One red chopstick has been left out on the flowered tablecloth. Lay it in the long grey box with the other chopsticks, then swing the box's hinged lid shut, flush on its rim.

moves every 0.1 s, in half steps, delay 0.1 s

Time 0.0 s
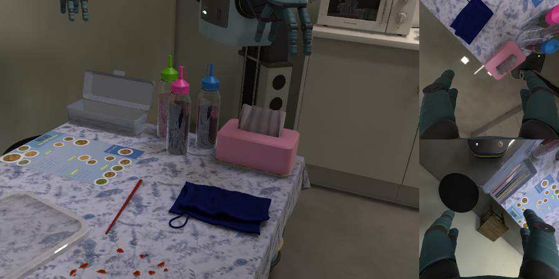C524 R406550575500600500546500411112t519434631i519566631m481566631r481434631e443509640 L544545491500600500454500589112t519566631i519434631m481434631r481566631e596503546

R501500504 L500498503
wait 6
R501498504
hold
Lt500499500i500501500m500501500r500499500
R498492510 L494508500500498500500t500488500i500512500m500512500r500488500
R493480521 L483522494500494500500i500512500m500512500
R487466535 L463542488500488500500t500489500i500511500m500511500r500489500
R481454543 L445562481500480500500t500489500i500511500m500511500r500489500
R481454543 L433576476499476501500t500489497i500511499m500511499r500489499
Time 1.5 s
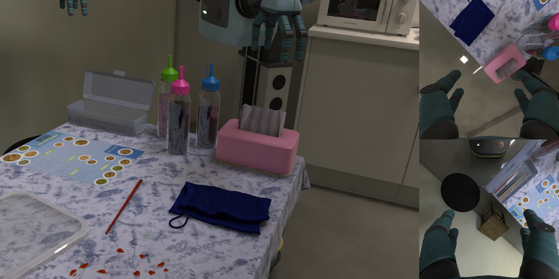C524 R404546578500600500546500411112t519434631i519566631m481566631r481434631e442507643 L540550489500600501450500586091t519553631i519446631m481446631r481554631e594504543

R484460538 L426586472499474501500t500489493i500511495m500511495r500489495
R490474527 L421588473499472501500t500486485i500511488m500511488r500489488
R495486515 L418590473499472501500t500489488i500515486m500515486r500485486
L418588473497470500500t500493499i500513498m500513498r500487498
L416588473497470500500t500499498i500505494m500505494r500495494
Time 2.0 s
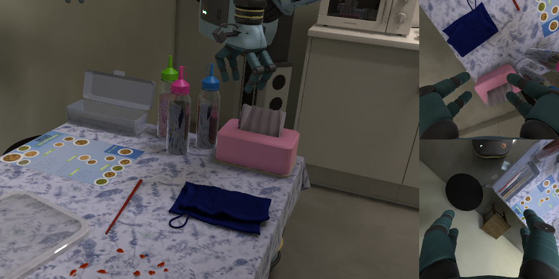C524 R401539584500600500546500411112t519434631i519566631m481566631r481434631e441504647 L522570482500600501433500574052t519533618i519465621m481465621r481535621e585509530

L414588474499470501500t500497495i500502494m500502494r500498494
L414588474497470503500t500498494i500500494m500500494r500500494
L414586474497468503500t500500499i500500499m500500499r500500499
L413584476497466503500t500491496i500514494m500514494r500486494
L410584476497466500500t500499499i500501499m500501499r500499499
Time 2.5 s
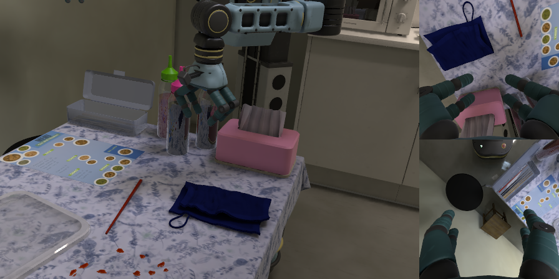C524 R401539584500600500546500411112t519434631i519566631m481566631r481434631e441503647 L501592475500600501416499554042t519529615i519471616m481471616r481529616e566538515

L409584477497466500500t500495498i500507497m500507497r500493497
L407582478497468500500t500504501i500494500m500494500r500506500
R503500506 L407580478497468500500
L408576480497468500500
L413572481497470500500
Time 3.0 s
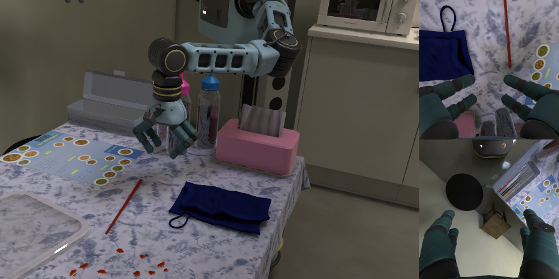C524 R401539584500600500546500411112t519434631i519566631m481566631r481434631e441503648 L480611470500600502405500530042t519529614i519471614m481471614r481529614e541557516

L428560486494474500500i500499500m500499500r500501500
L446544490494482500500
L468524495496488501500
hold
L497500500
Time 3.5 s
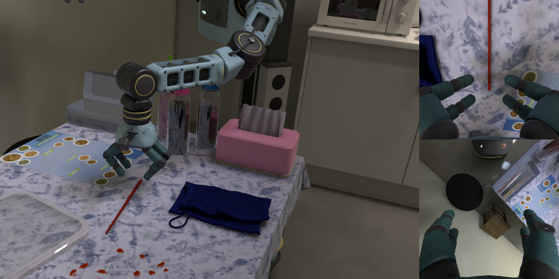C524 R401539584500600500546500411112t519434631i519566631m481566631r481434631e441503648 L469620467500600501401500517043t519530614i519470614m481470614r481530614e525559519

hold
hold
hold
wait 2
R503498509 L503496506
R504498510
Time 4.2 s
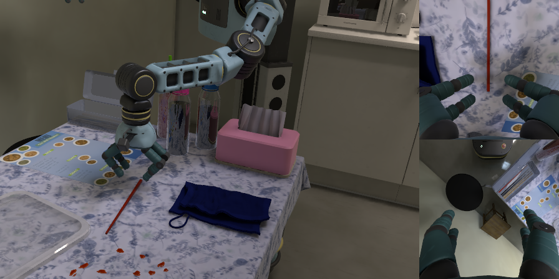C524 R401539584500600500546500411112t519434631i519566631m481566631r481434631e440503648 L469620467500600500401500517043t519530614i519470614m481470614r481530614e526559519

hold
L501496504
hold
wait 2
Le500480492
Le502470487
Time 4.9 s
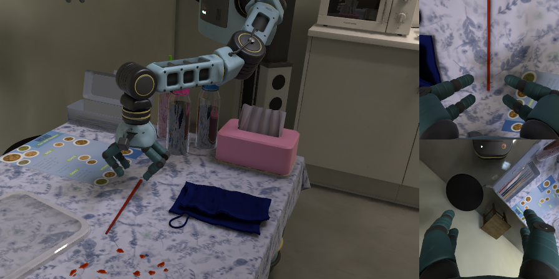C524 R402539585500600500546500411112t519434631i519566631m481566631r481434631e440503649 L469620467500600500401500517043t519530614i519470614m481470614r481530614e526558518

Le502462484
Le499464487
Le495464489
Le495464491
Le490468493
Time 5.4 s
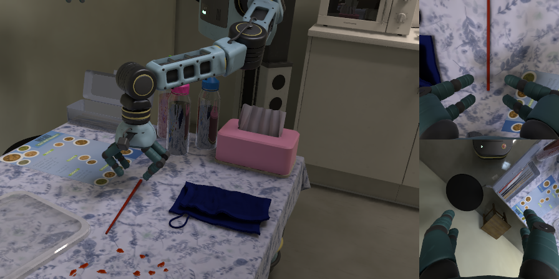C524 R402539585500600500546500411112t519434631i519566631m481566631r481434631e440503649 L468620467500600500401500517043t519530614i519470614m481470614r481530614e527550515

Le489468494
Le485468495
Le483468497
Le483468500
Le482470501
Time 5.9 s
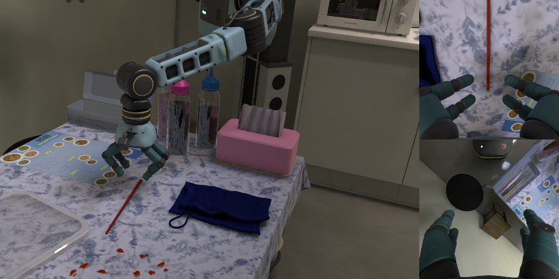C524 R402539585500600500546500411112t519434631i519566631m481566631r481434631e440503649 L468620467500600500401500516043t519530614i519470614m481470614r481530614e526544514

hold
hold
hold
hold
L503508503t500497497i500503497m500503497r500497497
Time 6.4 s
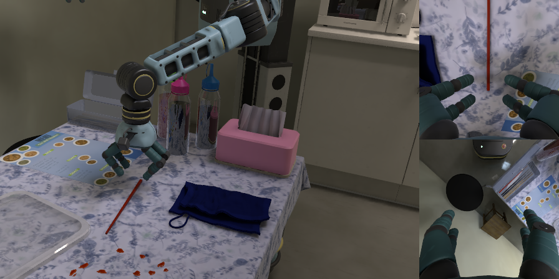C524 R402539585500600500546500411112t519434631i519566631m481566631r481434631e440503649 L469620467500600500401500516043t519530614i519470614m481470614r481530614e525540514

L504516504t500491495i500509495m500509495r500491495
L504524504i500509496m500509496r500491496
L504524504t500491498i500509498m500509498r500491498
L504524504t500498499i500504498m500504498r500496498
L504522504t500493495i500511493m500511493r500489493
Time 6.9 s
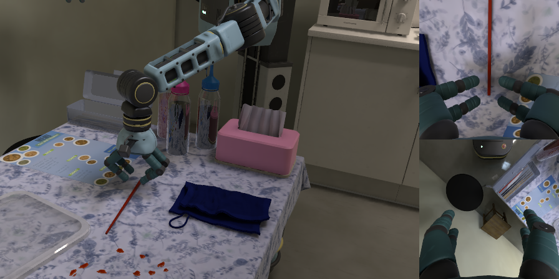C524 R402539585500600500546500411112t519434631i519566631m481566631r481434631e440503649 L469625468500600500401500517023t519519609i519480609m481480609r481520609e523542515

L503522503t500497499i500504498m500504498r500496498
L503520503t500492496i500510494m500510494r500490494
L503520503t500500501i500501501m500501501r500499501
L501518504t500495498i500507497m500507497r500493497
L501512504t500503503i500495504m500495504r500505504
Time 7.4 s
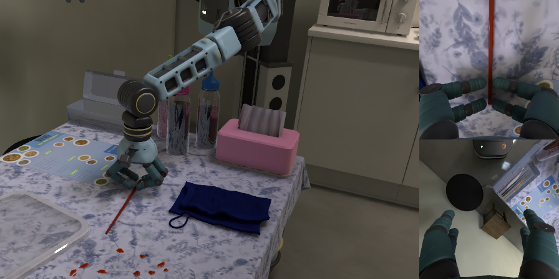C524 R402539585500600500546500411112t519434631i519566631m481566631r481434631e440503649 L469631467500600500401500517009t519514606i519489605m481489605r481511605e521546516

Li500495504m500495504r500505504
hold
Lt500504503
Li500497502m500497502r500503502
Lt500497502i500503502m500503502r500497502
L501496501t500496501
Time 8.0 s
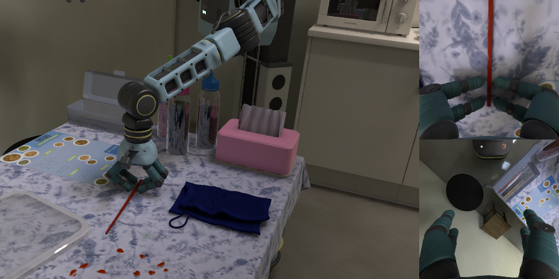C524 R402539585500600500546500411112t519434631i519566631m481566631r481434631e440503649 L469631468500600500401500516014t519515608i519485608m481485608r481515608e521546516

L503492503t500496501i500504501m500504501r500496501
Lt500495500i500505500m500505500r500495500
Lt500495500i500505500m500505500r500495500
Lt500495500i500505500m500505500r500495500
R503500506 L501494504t500500499i500501500m500501500r500499500
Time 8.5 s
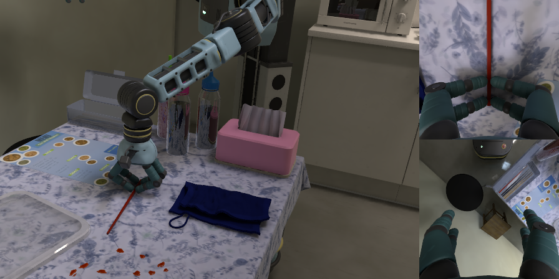C524 R402539584500600500546500411112t519434631i519566631m481566631r481434631e440503649 L469630467500600500401500516001t519508609i519491609m481491609r481509610e522545516

Lt500498497i500504496m500504496r500496496
L500494503
L501490501t500497499i500504497m500505497r500495497
L503484503
L503472503t500497499i500504498m500504498r500496498
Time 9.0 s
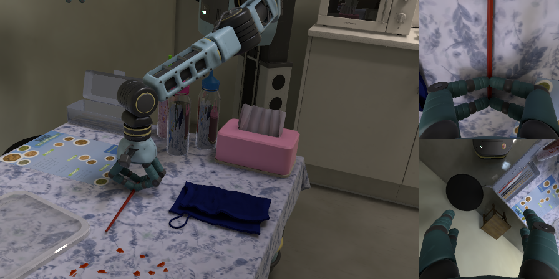C524 R402539584500600500546500411112t519434631i519566631m481566631r481434631e440503649 L469629467500600500401500516000t519507608i519493608m481493608r481507608e522544516

L501460504i500505497m500504497r500495497
L501456504t500497498m500505497r500494496
L501460504t500496498i500506496m500506496
L501474504t500496497r500493495
Li500507495m500507495
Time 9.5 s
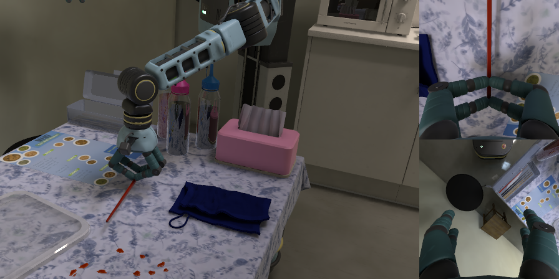C524 R402539585500600500546500411112t519434631i519566631m481566631r481434631e440503649 L469621467500600500401500517000t519506608i519493608m481493608r481507609e525540514

Lt500495496i500508494m500508494r500492494
hold
Li500509494m500509494r500491493
L500498506
L497496514500506500500
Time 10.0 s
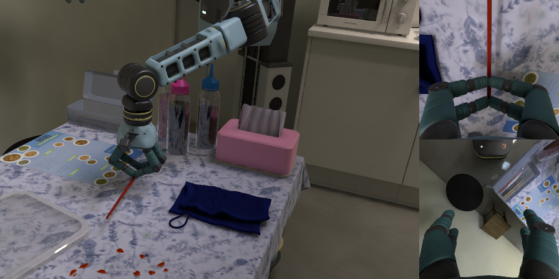C524 R402539585500600500546500411112t519434631i519566631m481566631r481434631e440503649 L469621467500600500401500516000t519506608i519493608m481493609r481507609e525540514

L494494525500514500500
L489492541501526499500
L485490553501534499500
L482488565501540499500
L480488569501542499500
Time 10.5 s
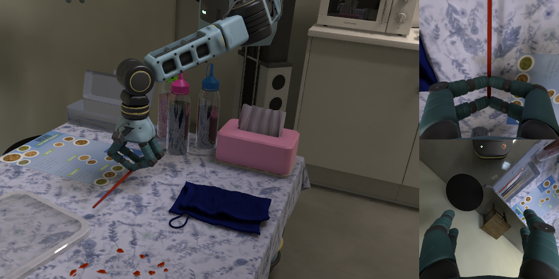C524 R402539585500600500546500411112t519434631i519566631m481566631r481434631e440503649 L466620476501600500407501536000t519506608i519493609m481493609r481507609e528538513

L480488572503544500500
L480488572503544500500e499484499
L480488572503544500500
L482488573501542499500t500494496i500509493m500509493
L482488573503542497500
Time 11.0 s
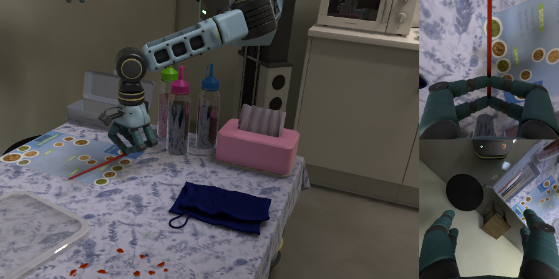C524 R402539585500600500546500411112t519434631i519566631m481566631r481434631e440503649 L462617492502600501424500565000t519506608i519493609m481493609r481507609e530534513

L483488572503544497500
L482488573504544499500
L483488575501544499500
L484488573501542499500
L484486573501542499500
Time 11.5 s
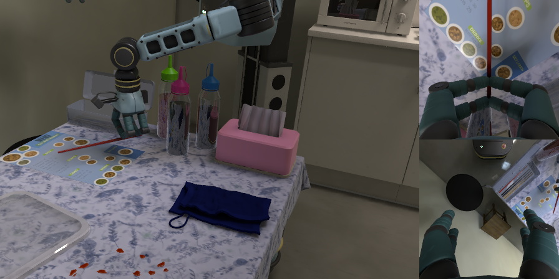C524 R402539585500600500546500411112t519434631i519566631m481566631r481434631e440503649 L458615508504600501451501587000t519506608i519493609m481493609r481507609e528533513

L483486575501544499500
L483486575501544499500
L486488575501544499500
L486488575501544499500
L486488575501544499500e469490511
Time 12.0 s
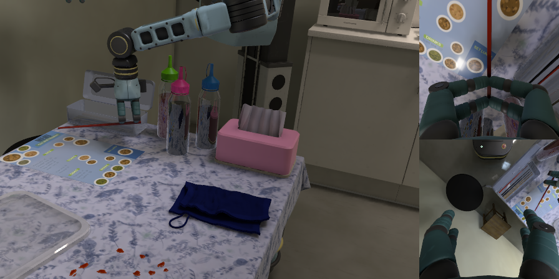C524 R402539585500600500546500411112t519434631i519566631m481566631r481434631e440503649 L455613523505600500480501598000t519506608i519493609m481493609r481507609e524532514

L486486575501542499500
L486486575500542497500
L486486575500542497500
L487488573500542497500
L489490566501538499500
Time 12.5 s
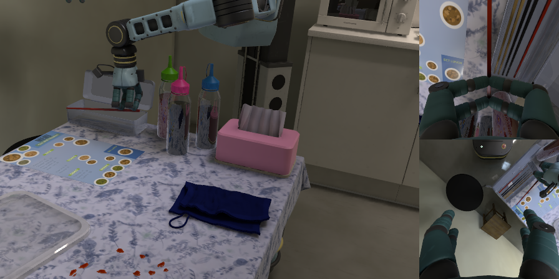C524 R402539585500600500546500411112t519434631i519566631m481566631r481434631e440503649 L451610541507600498517501598000t519506608i519493609m481493609r481507609e516530517

L492492552501530499500
L495492538501522499500
L497494523
hold
hold
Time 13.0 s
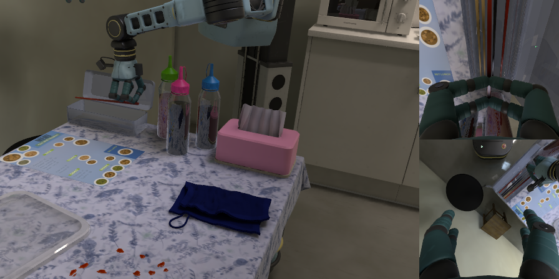C524 R402539585500600500546500411112t519434631i519566631m481566631r481434631e440503649 L450608549507600498533500595000t519506608i519493609m481493609r481507609e512529519

hold
hold
hold
L501500501
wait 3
L501516504497500494500
L501534507495500489500t500495496i500509492m500510492r500491492
L501548507493500487500
L501550507493500487500
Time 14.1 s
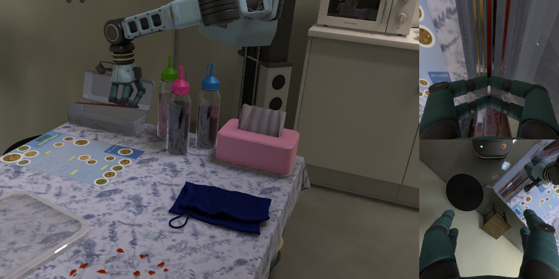C524 R402539585500600500546500411112t519434631i519566631m481566631r481434631e440503649 L450612550512599496532500595000t519506608i519493609m481493609r481507609e509531521

L503544506
L501534504499500496500
L503520503
hold
hold
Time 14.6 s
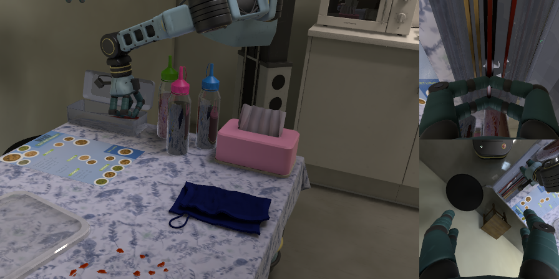C524 R402539585500600500546500411112t519434631i519566631m481566631r481434631e440503649 L450621550517598494532500595000t519506608i519494608m481493609r481507609e504535524

hold
hold
L501498501499500499500
L501494501t500496498i500506496m500507495r500493495
L501478501t500499500i500502499m500502499r500498499
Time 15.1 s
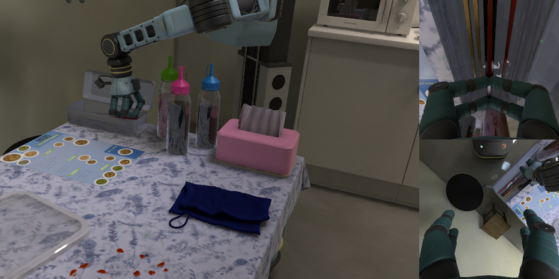C524 R402539585500600500546500411112t519434631i519566631m481566631r481434631e440503649 L450621550517598494532500595000t519506608i519494608m481493609r481507609e505535524

L500456503500500500500t500501500i500499500m500499500r500501500
L497430503500500503500t500504500i500496500m500496500r500504500e507462496
L493412504501500507500t500512500i500486500m500486500r500514500
L484394507504500513500t500522505i500478505m500478505r500522505
L476384512505500517500t500529517i500468520m500468520r500532520
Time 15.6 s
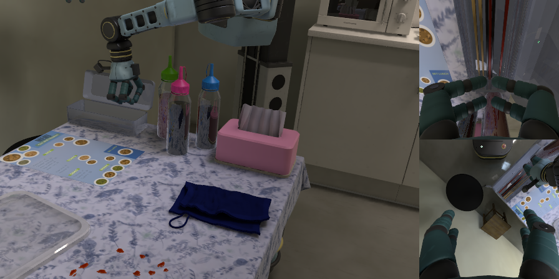C524 R402539585500600500546500411112t519434631i519566631m481566631r481434631e440503649 L449605551512599495532501595020t519518610i519482610m481482610r481518610e508527522

L473380524508500520500t500524519i500475519
L472390540507500519500t500515513
L479426576505500514500
L485472600
L491526597e450504532
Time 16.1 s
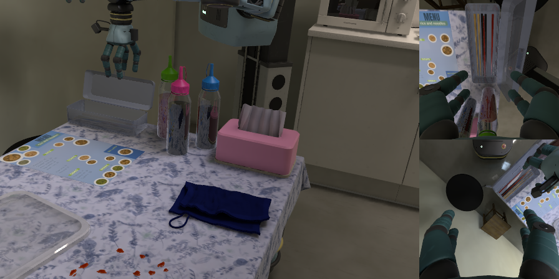C524 R402539585500600500546500411112t519434631i519566631m481566631r481434631e440503649 L443585563500600499532501595069t519543629i519457629m481457629r481543629e508520523

L494564572e454518527
L497582534
L497574503
L495534480
L491494467
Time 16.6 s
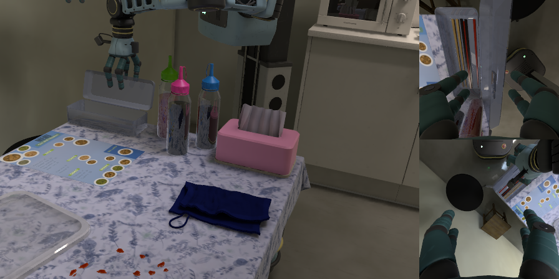C524 R402539585500600500546500411112t519434631i519566631m481566631r481434631e440503649 L441599570500600499532500595070t519543629i519457629m481457629r481543629e501525527

L488474459
L487480454
L488504459
L488522462500500500500
L489526463507500499500
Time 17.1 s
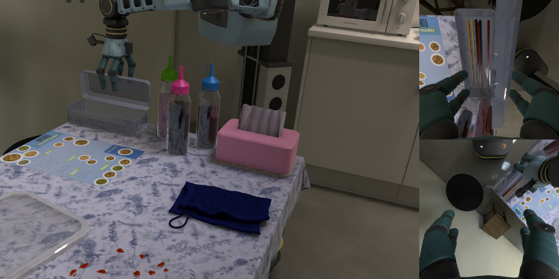C524 R402539585500600500546500411112t519434631i519566631m481566631r481434631e440503649 L439597561500600500532500595070t519543629i519457629m481457629r481543629e504524525

L488518462516500496500
L488516464526500492500
L491522467534500489500
L492528472538500488500
L492530474538500488500
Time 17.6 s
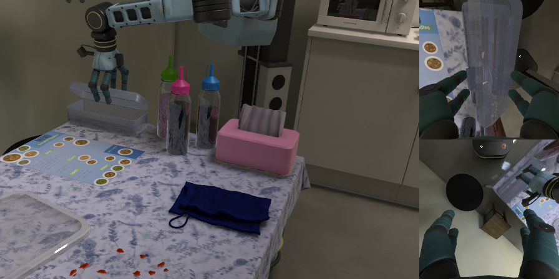C524 R402539585500600500546500411112t519434631i519566631m481566631r481434631e440503649 L436602553506598517532482593070t519543629i519457629m481457629r481543629e505530524

L492526472528500492500
L489514466511500497500
L488498459490500504500
L485484453474500508500
L485482453469500511500
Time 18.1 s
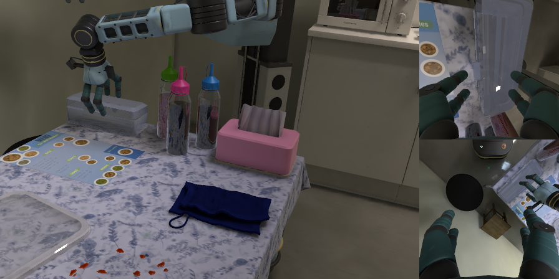C524 R402539585500600500546500411112t519434631i519566631m481566631r481434631e440502649 L433606545510595529531470590070t519543629i519457629m481457629r481543629e503537525

L487488460471500511500
L492504474481500507500
L497518489489500503500
L499524499
L501524501
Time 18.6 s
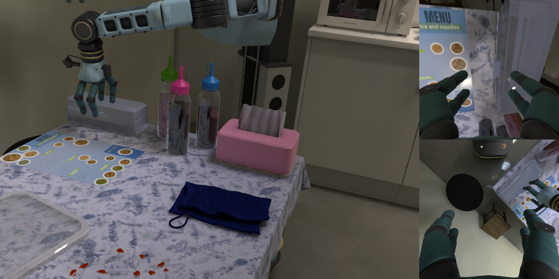C524 R402539585500600500546500411112t519434631i519566631m481566631r481434631e440503649 L431607538504599513532486594070t519543629i519457629m481457629r481543629e503534525

L503526503
L503532503r500499500
L503532503
hold
L501526504494500500500
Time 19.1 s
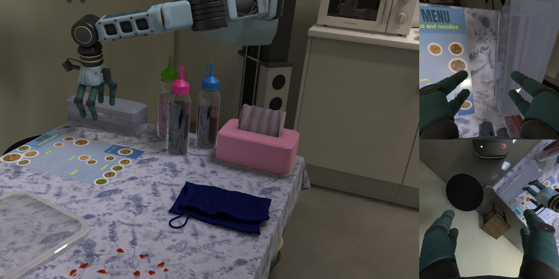C524 R402539585500600500546500411112t519434631i519566631m481566631r481434631e440503649 L430608538504599515532484593070t519543628i519457629m481457629r481544628e502536525

Lt500499501
Lr500498502
L503520506
L503504506t500499502
L504480504r500498502
L504444504r500498502e509464495
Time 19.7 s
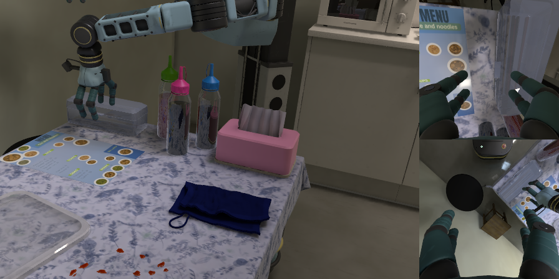C524 R402539585500600500546500411112t519434631i519566631m481566631r481434631e440503649 L431608538505599516532483593069t518543628i519457629m481457629r481543628e502536526

L510406502491500503500r500500501e516444490
L524384496490500504500t500500499r500501499e529440484
L540382489487500504500e541440480
L550392485484500504500e553450477
L551406484484500504500e553458480
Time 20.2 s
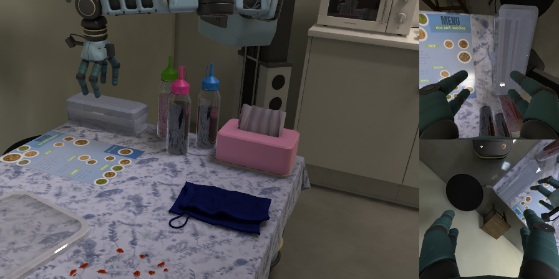C524 R402539585500600500546500411112t519434631i519566631m481566631r481434631e440503649 L434589537502600509532491594069t518542629i519457629m481457629r481542629e508525522

L543426487486500503500e540468487
L530448491490500501500
L517472498
L507488502
hold
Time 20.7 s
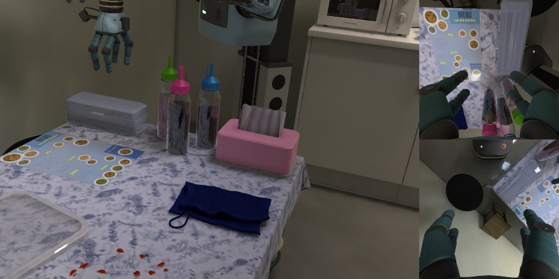C524 R402539585500600500546500411112t519434631i519566631m481566631r481434631e440503649 L442574533499600500533500595069t518542629i519457629m481457629r481543629e518518518

hold
hold
hold
hold
hold
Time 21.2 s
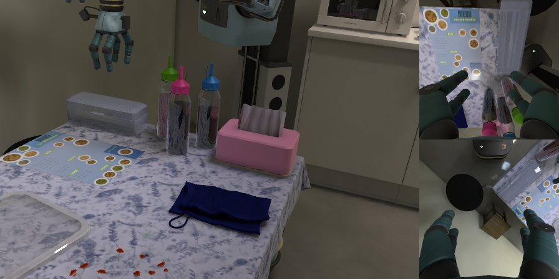C524 R402539585500600500546500411112t519434631i519566631m481566631r481434631e440503649 L442574533500600500533500595069t518542629i519457629m481457629r481543629e518518518

hold
hold
hold
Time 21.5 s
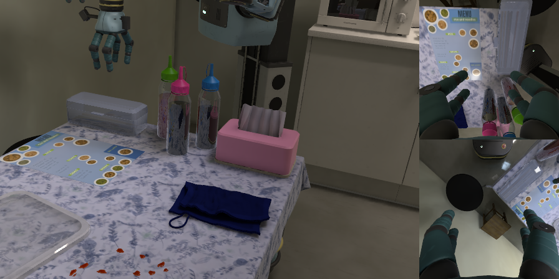C524 R402539585500600500546500411112t519434631i519566631m481566631r481434631e440503649 L442574533500600500533500595069t518542629i519457629m481457629r481543629e518518518

hold
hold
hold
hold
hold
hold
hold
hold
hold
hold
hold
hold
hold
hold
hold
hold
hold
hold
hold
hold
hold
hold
L501498501
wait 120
done
